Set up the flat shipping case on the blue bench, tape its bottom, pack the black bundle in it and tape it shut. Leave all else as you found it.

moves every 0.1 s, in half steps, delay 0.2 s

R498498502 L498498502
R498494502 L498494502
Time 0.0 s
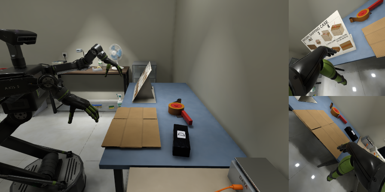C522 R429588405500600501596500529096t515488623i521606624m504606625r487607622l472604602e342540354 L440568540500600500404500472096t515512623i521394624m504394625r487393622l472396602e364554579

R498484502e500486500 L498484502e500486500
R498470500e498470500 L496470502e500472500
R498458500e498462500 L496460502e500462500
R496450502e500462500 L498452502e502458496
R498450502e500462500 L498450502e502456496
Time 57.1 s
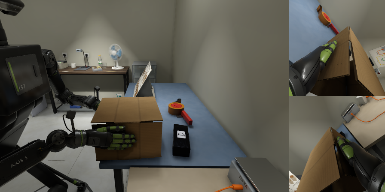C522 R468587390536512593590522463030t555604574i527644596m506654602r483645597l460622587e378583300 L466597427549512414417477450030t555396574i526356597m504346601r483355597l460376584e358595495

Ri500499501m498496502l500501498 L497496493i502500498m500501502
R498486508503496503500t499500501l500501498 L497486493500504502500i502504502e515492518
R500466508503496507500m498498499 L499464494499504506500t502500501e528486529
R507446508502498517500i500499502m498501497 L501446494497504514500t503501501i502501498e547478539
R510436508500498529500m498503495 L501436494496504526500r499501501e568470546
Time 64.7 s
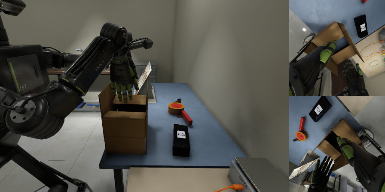C522 R482531409498530595505595471030t555604574i526643597m505654601r483645597l460623585e438537327 L481531425505530405498405470030t555396574i527357597m505346601r483355597l460376584e428534502

R497438487e501444488 L495440511498500500500
R497480493e499484496 L496480501
Re500504502
L500500500
hold
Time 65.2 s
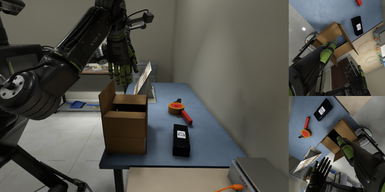C522 R482517406497528596504596472030t555604574i526643597m505654602r483645597l460623585e439526326 L481517427505528404498404472030t555396574i527357597m505347602r483355597l460376584e429526501

hold
Lt503502502i500501502m500500501l499499498
Lt518518511i498506507m500506506r500502502l499499499
Lt521546529i496519518m500519515r502511510l501502503
Lt501573542i495528521m499532518r504524519l506508510
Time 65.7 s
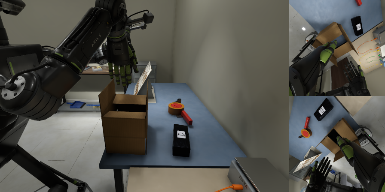C522 R481517406497528596504596472030t555604574i526643597m505654602r483645597l460623585e439526326 L481517428505528404498404472033t562401578i526359600m505348604r483356598l460376584e429526501

Lt458588539i496527518m499532514r504530519l510516515
Lt443570521i498517509m500523507r503520511l509516514
Lt455540504i499510504m500515503r501514506l506511508
Lt480516498m500508502r501507503
Lt492507497
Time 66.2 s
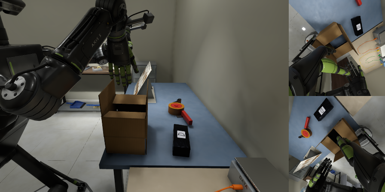C522 R482518406497528596504596472030t555604574i526643597m505654602r483645597l460623585e439526326 L481517428505528404498404472096t524505625i521394624m504390624r487388620l471394601e429526501

R498498500t503498501i500499502m500499501 Lt496504499l501502501
Rt519481512i498491510m500493507r500498503 Lr500501500
Rt521453530i497482517m500481515r502489511l502497504
Rt499425544i496473520m499467519r504475519l505492509
Rt456412538i496474516m499466515r504470519l509485515
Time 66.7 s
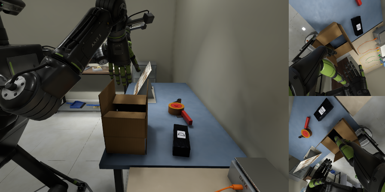C522 R482518406497528596504596472040t573584587i525634607m505645610r483642601l461622586e439526326 L481517428505528404498404472096t515512623i520399626m504394625r488393622l472398603e429526501

Rt446431520i498482510m500477508r503476512l509485513
Rt460460503i499490505m500486503r501486506l506491507
Rt483482497
Rt490493498m500497500l501499501
Rr500499500 B499504500
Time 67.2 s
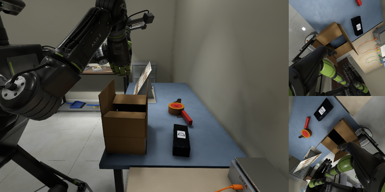C522 R482517406497528596504596472096t522490624i521606624m504607625r487608622l471604602e439526326 L481517428505528404498404472096t515512623i520399626m504394625r488393622l472398603e429526501

B498515500
B496528500
B494536501
B494535501
B496526501
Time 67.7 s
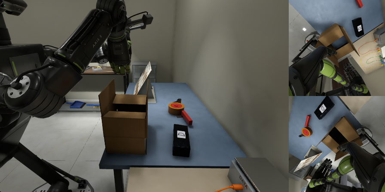C522 R480518416497528596504596472096t516488623i521605624m504607625r487607622l472604602e437526337 L480518437505528404498404472096t515512623i520399626m504394625r488393622l472398603e427526512

hold
hold
L502498474
hold
hold
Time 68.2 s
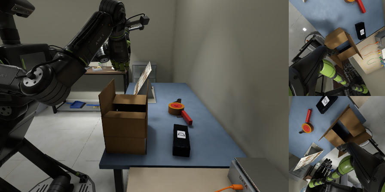C522 R479518421497528596504596473096t515488623i521605624m504606625r487607622l472604602e436527342 L478518443505528404498404471096t515512623i520399626m504394625r488393622l472398603e427525517

hold
hold
hold
hold
hold
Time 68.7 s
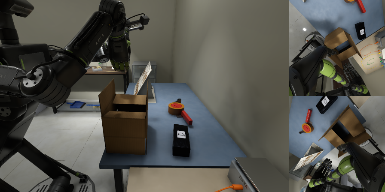C522 R479517424496528596505596472096t515488623i521605624m504607625r487607622l472604602e436526343 L478518445505528404498404472096t515512623i520399626m504394625r488393622l472398603e426526518

hold
R496498501
hold
hold
hold
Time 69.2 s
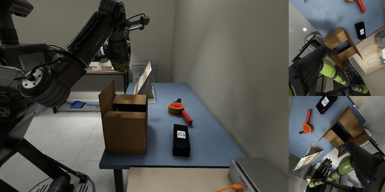C522 R479518423497528596504596472096t516488623i521605624m504607625r487607622l472604602e436527343 L478518445505528404498404472096t515512623i520398626m504394625r488393622l472398603e426526518

hold
R490502498493490492500t499513501i500488501m500492500r500492500l500494503e497490493 L508504493499518485500
R482508498487482485500t499516501i500484501m500488500r500488500l501491505e497478487 L517510487500534471500
R480510498485480482500t500514500i500487500m500488500r500489500 L521512486500540465500
R479510495485478484500t500512500i500489500m500488500r500489500l500494503 L522510484500540463500
R479510495485478484500t500514500i500488500m500488500r500488500l500493503e496484491 L522510484500540463500
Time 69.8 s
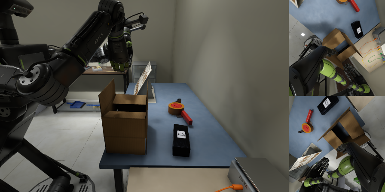C522 R476519423491534593514593467078t515501624i521591625m504597625r487597622l472597606e435524341 L481519443493528404480406474096t515512623i520398625m504394625r488393622l472398603e427527516

R478510497485478482500t500514500i500488500m500488500r500489500l500491502e496474489 L520510484500540465500
R478510497485478482500t500505500i500495500m500488500r500488500l500489501e497482493 L520510484502540464500
R478510497485480484500t500502500i500495500m500495500r500495500l500489500e498490498 L518510484502538464500
R478510497485480484500t500502500i500497500m500495500r500495500l500496500e497484495 L518510484502538464500
R478510499485478482500m500497500r500496500l500496500e495476493 L518510484502540464500
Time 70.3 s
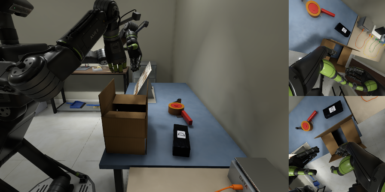C522 R471523422479549584536584460046t515517624i521577625m504578625r487579622l472583609e435519339 L486523440469536412442420488096t515512623i520398625m504394625r488393622l472398603e430528510

R478510499485478482500t500503500i500498500m500498500r500497500e497482495 L518508484504538462500
R478510497485478484500t501512498i500493499m500496499 L518506484504538462500
R478510497485480484500t500504500i500498500m500498500 L518506484504538462500
R478512499485480482500t500497500i500502500m500500501 L518510484506538462500
R478510499485478482500m500501500e497482497 L516508483507538461500
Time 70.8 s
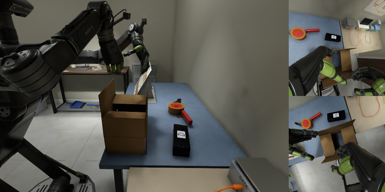C522 R465527421472564571556571458032t515525623i521570625m504573625r487575622l472577609e434516337 L491527436454552428418445512096t515512623i520398625m504394625r488393622l472398603e433527503

R478510499485478484500m500501500e493474492 L514508483506536462500
R476510499485480484500i500501500e495480495 L514508483506536462500
R478510499485480482500 L514508483506538462500
R478510499485478482500 L514508485509538461500
R478510499485478484500 L514508483509536461500
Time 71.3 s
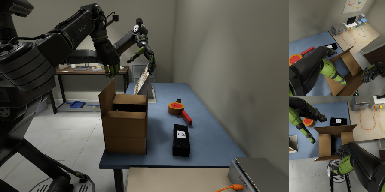C522 R459531420470578555574555462040t515519624i521574625m504574625r487575622l472577609e433511336 L496531432455573449412474540096t515512623i520398625m504394625r488393622l472398603e436525495

R475512501487480485500 L514510485508536463500
R475512501487480485500 L514510485511536461500
R478510499485480484500 L512508484511536461500
R478510499485478482500 L510508484510536463500
R475512501485478482500 L512510484512536464500
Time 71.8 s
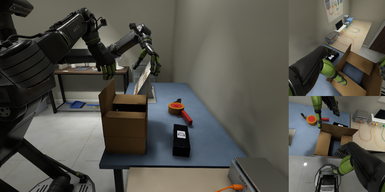C522 R454535419474588538588538473040t515519624i521574625m504574625r487575622l472577609e432510336 L502535429471591470427499568096t515512623i520398625m504394625r488393622l472398603e437523488

R475512501485480484500e496482499 L511512486513536462500
R475510501485480484500e493470496 L509512486513536462500
R475510501485480484500e494476499 L509512486513536462500
R475512501487480485500e498488502 L509510486512536464500
R477512501487478485500 L509514486514536464500
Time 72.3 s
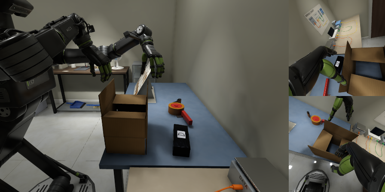C522 R448539418482596521597520487040t515519624i521574625m504574625r487575622l472577609e431505336 L507539425498599488456510589096t515512623i520398625m504394625r488393622l472398603e438522484

R478512499485478484500 L511512486516536465500
R476512499485480484500 L511514488516536465500
R476512499487480485500 L509512488515536462500
R477512501487482485500 L508512490514534466500
R484506500492488490500 L505506495509522479500
